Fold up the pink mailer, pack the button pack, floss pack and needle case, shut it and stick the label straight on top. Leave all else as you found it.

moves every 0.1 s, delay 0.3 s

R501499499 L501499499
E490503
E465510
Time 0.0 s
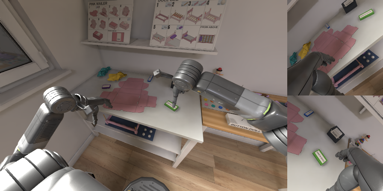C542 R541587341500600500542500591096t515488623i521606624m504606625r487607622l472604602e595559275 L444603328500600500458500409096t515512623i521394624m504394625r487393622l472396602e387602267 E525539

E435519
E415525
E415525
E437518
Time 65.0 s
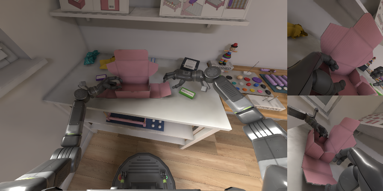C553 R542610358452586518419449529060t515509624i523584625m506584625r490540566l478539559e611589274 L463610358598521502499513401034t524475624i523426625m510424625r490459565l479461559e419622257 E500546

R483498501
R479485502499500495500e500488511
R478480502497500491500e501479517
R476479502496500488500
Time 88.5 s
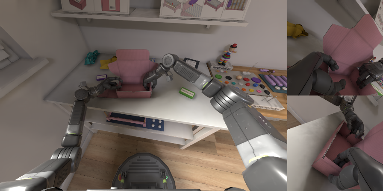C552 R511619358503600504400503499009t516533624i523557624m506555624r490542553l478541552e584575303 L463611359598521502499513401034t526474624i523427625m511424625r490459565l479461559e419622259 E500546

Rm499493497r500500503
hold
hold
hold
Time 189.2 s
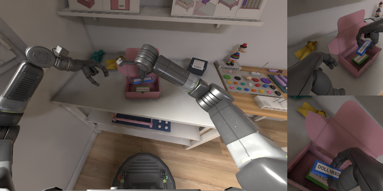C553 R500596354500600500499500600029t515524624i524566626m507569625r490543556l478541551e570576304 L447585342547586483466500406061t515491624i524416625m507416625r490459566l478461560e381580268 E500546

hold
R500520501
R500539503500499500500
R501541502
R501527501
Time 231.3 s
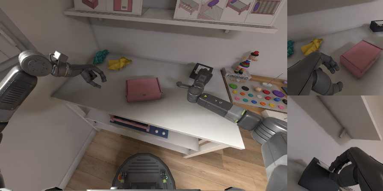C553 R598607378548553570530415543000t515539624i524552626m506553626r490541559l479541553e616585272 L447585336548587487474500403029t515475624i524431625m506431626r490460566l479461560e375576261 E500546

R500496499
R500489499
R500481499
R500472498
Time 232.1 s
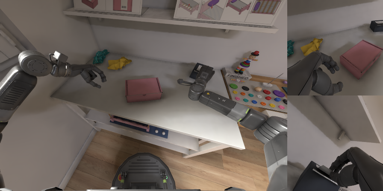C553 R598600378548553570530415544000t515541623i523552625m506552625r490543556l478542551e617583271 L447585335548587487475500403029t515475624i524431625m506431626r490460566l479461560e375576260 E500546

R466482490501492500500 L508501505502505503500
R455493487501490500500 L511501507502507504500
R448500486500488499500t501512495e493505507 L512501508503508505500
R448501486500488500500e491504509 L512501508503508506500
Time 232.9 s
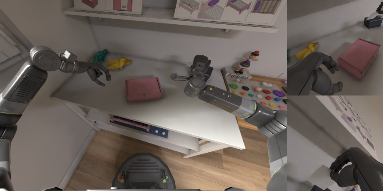C553 R574582372534553578521415549000t515541623i523552625m506551625r490543556l478542551e617578275 L452586339539591485462501407030t515475624i523431625m506431626r490460566l479461560e380578269 E500546

R449501486501488500500e483509512 L512501507503508505500
R449500486501488500500e482509513 L512502508503507505500
R449500486500488500500e480508513 L512501508503507505500
R449500486500488500500e479508513 L512502507503508505500
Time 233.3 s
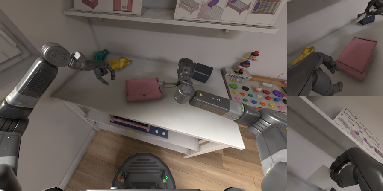C553 R549583366519552583511415551000t515541623i523551625m506551625r490543556l478542551e609583281 L457588344530594485450502413030t515475624i523431625m506431626r490460566l479461560e387578277 E500546

R449500486500488500500e478507513 L512501507503508505500
R450501486500488500500e477507513 L512502507503508505500
R449500486501487500500e475506512 L512501508503508505500
R453500488501488500500e476506511 L511501507503507504500
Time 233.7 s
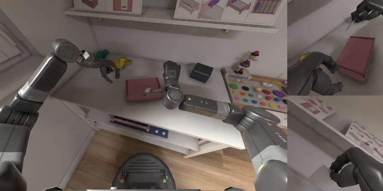C553 R529583361506552585503415552000t515541623i523551625m506551625r490543556l478542551e602585285 L461589347522596486442501419030t515475624i523431625m506431626r490460566l479461560e391578282 E500546

R470499491e484503507 L508500504502504503500
R489500496
R500499499500499501500 L501498499501500500500
hold
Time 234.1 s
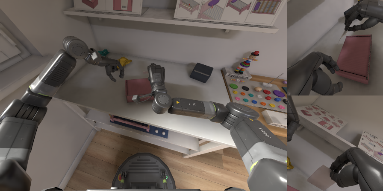C553 R506583355490551585493414551000t515541623i523551625m506551625r490543556l478542551e591588291 L466590350513598488432500426030t515475624i523431625m506431626r490460566l479461560e397577287 E500546

hold
hold
hold
L500499499
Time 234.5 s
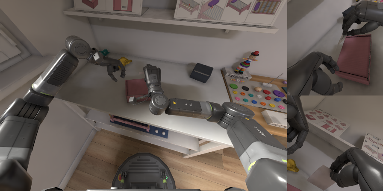C553 R505584355489551585493414551000t515541623i523551625m506551625r490543556l478542551e591588291 L467590351513598488432500427030t515475624i523431625m506431626r490460566l479461560e397577287 E500546

L499499499
R502498499
hold
hold
R500499499
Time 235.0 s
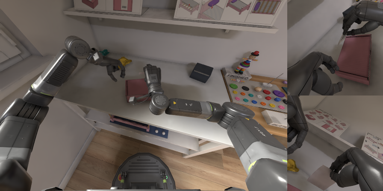C553 R505584355489551585494414551000t515541623i523551625m506551625r490543556l478542551e591588291 L466590351513598488432500427030t515475624i524431625m506431626r490460566l479461560e396577287 E500546

hold
R500502497500500499500
R500507495500499498500
R501510493500498498500 L504499501500502500500
R501508491 L509500503501506501500
R502506490 L513500505502509502500
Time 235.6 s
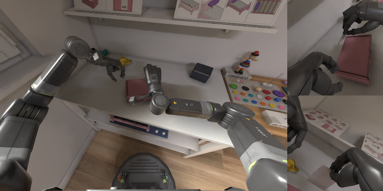C553 R505584355489552585493414551000t515541623i523551625m506551625r490543556l478542551e591589291 L466590351513598488432500427030t515475624i523431625m506431626r490460566l479461560e396577287 E500546

R502505491 L514500505502511502500
R502506491 L516500506502511502500
R501506492 L518501507503511502500
R502507492 L520501508503512502500
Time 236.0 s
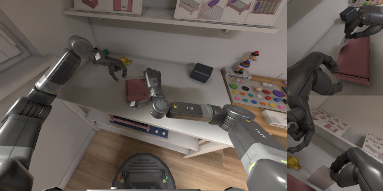C553 R505588352488552585491414551000t515541623i523551625m506551625r490543556l478542551e592590289 L469591352511599489427500432030t515475624i524431625m506431626r490460566l479461560e399577290 E500546

R502507492 L520501507503512502500
R502507492e502502498 L521502507504511502500
R501508492 L523503508505510502500
R501507493 L524504508505509502500
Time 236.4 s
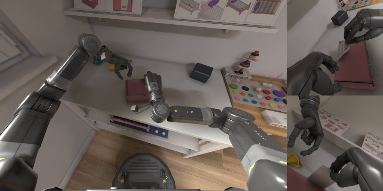C553 R506591349488552585491414551000t515541623i523551625m506551625r490543556l478542551e593593287 L476591355506599491417500445030t515475624i523431625m506431626r490460566l479461560e406576295 E500546

R501508493t500512496i499492497m499492495 L525503508506508503500
R501508494 L527503507505507502500
R501508495 L531504505503505501500
R501508496 L533506503501504500500
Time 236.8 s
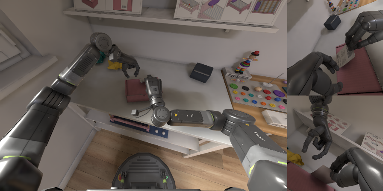C553 R506594346488552585491414551000t515541623i523551625m506551625r490543556l478542551e594594285 L485593359502600496409500458030t515475624i523431625m506431626r490460566l479461560e415574299 E500546

R500508495 L533505502500504500500
R500508495 L526507498
R500510495 L515510489
R500510496e501502498 L505512481
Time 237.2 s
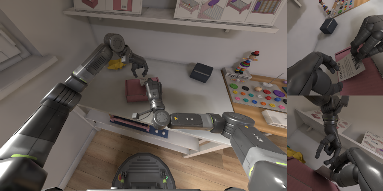C553 R507598344488552585491414551000t515540624i524551625m506551625r490543556l478542551e594596283 L497595362500600500406500466030t515475624i523431625m506431626r490460566l479461560e425574303 E500546

R499509497e500501499 L501511478
R499505498 L502512481
L502512486
R500499499 L501512491
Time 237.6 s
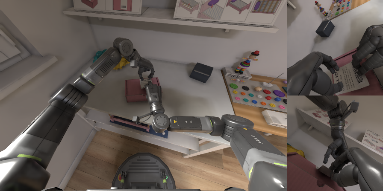C553 R507602342488552585491415551000t515540624i524551625m506551625r490543556l478542551e594598282 L504599359500600500405500468030t515475624i523431625m506431626r490460566l479461560e428576303 E500546

R500497499 L500512495
L500510498
L499510499
L499512499
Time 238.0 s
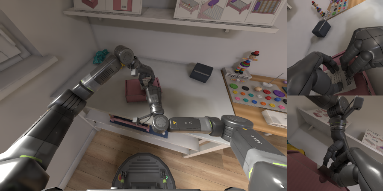C553 R507604342488552585491414551000t515540624i524551625m506551625r490543556l478542551e594598282 L505605353500600500405500468030t515475624i523431625m506431626r490460566l479461560e426581300 E500546

Rt501513495m500493496
Lt499500500m500498501
hold
hold
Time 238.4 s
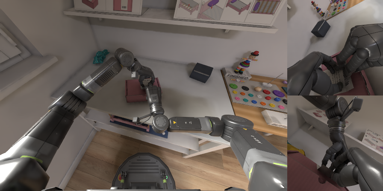C553 R507604342489552585491414551000t515540624i524551625m506551624r490543556l478542551e594598282 L506606353501600501405501468029t515476624i523431625m506432625r490460566l479461560e426582300 E500546

Rt500510497i498494498m499495498 Li501499500m500497501
R500497499t500503499i499498499m500498499
Rt500499500i500501500m500501500
R500497499t500499500 Li500499501m500497502
R500497499t500499500i500502500m500502500 Lt500497500m500499501
R500497499t500499500i500503500m500503500 Lt500493499i499502500m500502500r500500498l500499498
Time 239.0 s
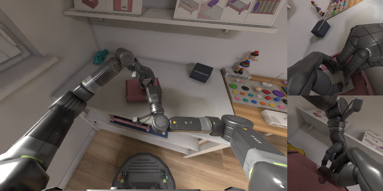C553 R507604342488552585491414551000t515539624i524551625m506551625r490543556l478542551e594598282 L506606353500600500405500468030t515476624i524431625m506432624r490460566l479461560e426582301 E500546

R500497499t500495499i500508500m500508500r500499501l500499501 Lt501491498i499503499m500503499r500500497l501500497
R500497497t501493499i500509500m500509500r500499504l500499504 Lt500493499m500502500r500500497l501500497
R501495495t501493499l500499503 Lt500495499i500502499r500500497l501500498
R501494492r500499507l501499505 Li500502500m500499500r500500497l500500498
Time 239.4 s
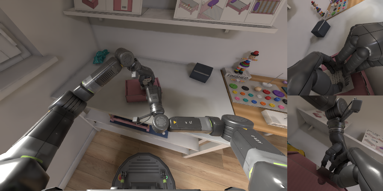C553 R507603342488552585491414551004t514535625i524554625m506554625r490543556l478542551e594598282 L506606353501600500405501468029t515476624i524431625m506433625r490460565l479461558e426582301 E500546

R501492487m500501501l501499504 Lt500497500
R502490483r500499504l501499504 Li500500501r500499498l500499498
R506485481497498499500t499503499 Ll500499499
R509482481492496499500t499506499r500500501e516487500 L497511501t497500501i500498501m500498501
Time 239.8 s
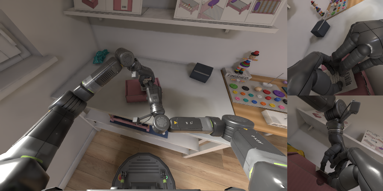C553 R507602341489552585491414551022t516525625i524562625m506562625r490541563l478540556e594598282 L506606352500600500405500468024t517473623i524434624m506435624r490460561l479461555e426582300 E500546

R514483489488495498500t500505500e522478501 L497511500500500501500i500497501r500499501l500500501
R516489501485494498500t500504500e525472501 Lt497502501m500498501r500500502
R516490506484493497500 Lt497503501i500497501l500501502
R514491505485492498500t500501500 Lt497504501r500500502
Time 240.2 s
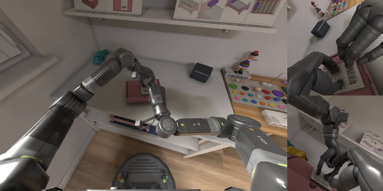C553 R510596334486557581488418556019t515528624i524562625m506562626r490540565l479539559e598596282 L506606353501600500405501468021t519470623i523435624m506434624r490459560l479460554e426582301 E500546

R509494503490495499500 Ll501500502
Lm500498501r500500502
hold
Lt497504501l500500501
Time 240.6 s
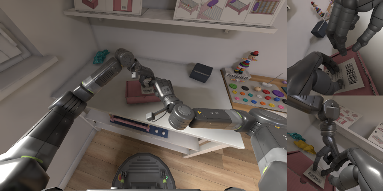C553 R516593335481573566479432570016t515531624i524562625m506562626r490540566l479539559e608584281 L506606353501600501405501468021t519470623i523435625m506433624r490459562l478461556e426582301 E500546

hold
Lr500500501
hold
R499500502
R499501502
hold
R499500501
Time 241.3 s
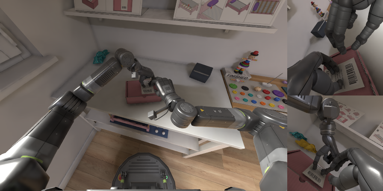C553 R516593335481574564479433571016t515531624i524562625m506562626r490540566l479539559e610582281 L506606353501600501405501468021t518470623i523435625m506433624r490459565l479460558e426582301 E500546

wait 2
R512496502493496500500 L497500501t497505501i501496501l500501501
R524492502488493500500 L498491499t497506501i501495501m500496501r500501501
R526490501488493500500 L501489488500501500500t498506501i500495501m500496501e494495500
R520491498490494500500 L503492474t499504500i500496500m500496500l500500501
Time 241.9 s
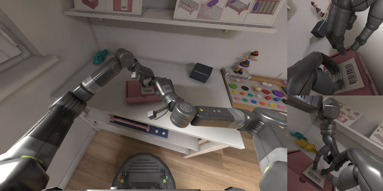C553 R516594336480575563478434572016t515531624i524562625m506562626r490540566l479539559e612581280 L506606353501600500405501468022t518470623i523435625m506433624r490459565l479460558e426582301 E500546

R515492498492495500500 L503497467500502500500i500498500
R516493500492495500500 L502500468500502500500
R525493503489493500500 L502505480
R534491506485492500500 L500510493
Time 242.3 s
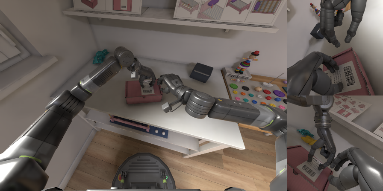C553 R524591335475583550472445578016t515531624i524562625m506562626r490540566l479539559e620571273 L506604347500600500405500469034t515477625i524429626m506428625r490460566l478461559e423581299 E500546

R539488508484493501500 L500511499
R537488507485493502500 L499508499
R525491504490495502500
L499503499i500499500
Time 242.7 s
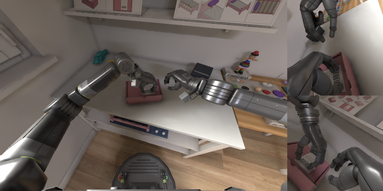C553 R535589336472590533464458583016t515531624i524562625m506562626r490540566l479539559e628560265 L507606339500600500404500470036t515478624i524428626m506427625r490460566l478461560e421585298 E500546

L499496500m501500501
L498489502
L497488518
L495493537
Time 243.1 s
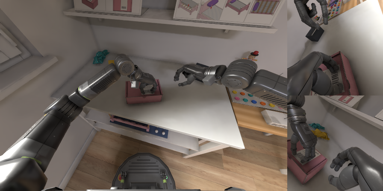C553 R546585338468593519460469586016t515531624i524562625m506562626r490540566l479539559e632554259 L507607339500600500404500470036t515479624i524428625m506428625r490460566l478461560e420585298 E500546

L493498548
L493499549m499500500
L495504532
L497509512
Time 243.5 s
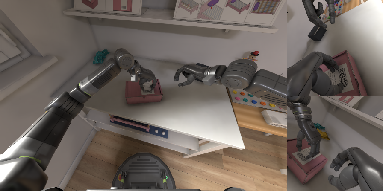C553 R545585338468593519459469586016t515531624i524562625m506562626r490540566l479539559e632554259 L506604347500600500404500471036t515479624i524428625m507428626r490460566l478461560e423582300 E500546

L498511500
L498508498
L498508499
L498508499
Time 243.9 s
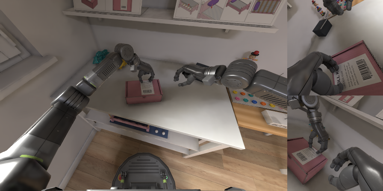C553 R545585338468593518460469586016t515531624i524562625m506562626r490540566l479539559e632554258 L504605360500600499404500471036t515479624i524428625m506428625r490460566l478461560e429578302 E500546

hold
Lm501499501
hold
hold
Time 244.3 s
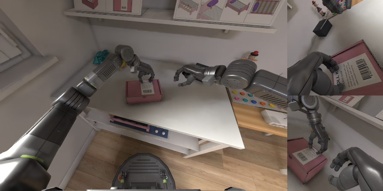C553 R545585338468593518460469586016t515531624i524562625m506562626r490540566l479539559e632554259 L505606361501600501404501471036t515479624i524428625m506428625r490460566l478461560e429579303 E500546

hold
R499498499
hold
R499498499
Lm500498501
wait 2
Rt500495500i500506500m500506500 L494487496t499506501i500493500m500492502
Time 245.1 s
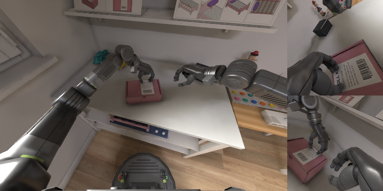C553 R545585338468593518460469586016t515531624i524562625m506562626r490540566l479539559e632554259 L505606361501600501404501471036t515479624i524428625m506428625r490460566l478461560e429579303 E500546

Rt500489500i500511500m500511500 L489468492500500500500t499513501i500486500m500484501
Rt500485500i500516500m500516500 L476458485t500517500i500484500m500482500
Rt500483500i500517500m500517500 L462464477t501517499i500485500m500485499e463490492
Rt500482500i500517500m500517500 L453469474t501515499i500486500m500487499
Rt500482500i500517500m500517499 L452470474
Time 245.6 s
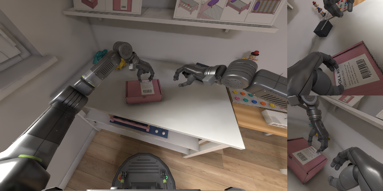C553 R545585337468593518460469586027t515526624i524568625m506568626r490540566l479539559e632554258 L503600359500600501404500471050t514485625i524421626m506420626r490460566l478461560e427577302 E500546

Rt500485500i500514500m500515500 L453471474t500505500m500496500
Rm500509500 L457472476
Rt500496500 L473482484
Ri500501500 L489492493
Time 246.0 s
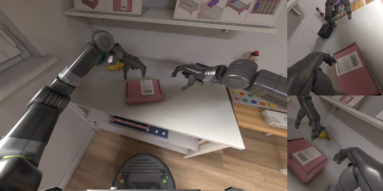C553 R545585337468593519459469586072t515504624i524591626m507590626r490540566l479539559e632554258 L486587350501600502404501470088t515504624i524401626m506401625r490460566l478461560e411574298 E500546

hold
L500500500
hold
hold
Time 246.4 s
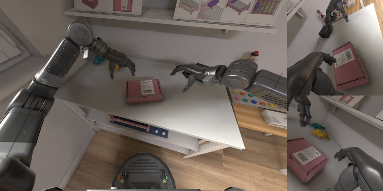C553 R546585338468593518459469586090t515494624i524599625m507599626r490540566l479539559e632554259 L474579344501600501404501471091t515506624i524401626m506400625r490460566l478461560e403571294 E500546

hold
R499499498 L498499499
hold
hold
hold
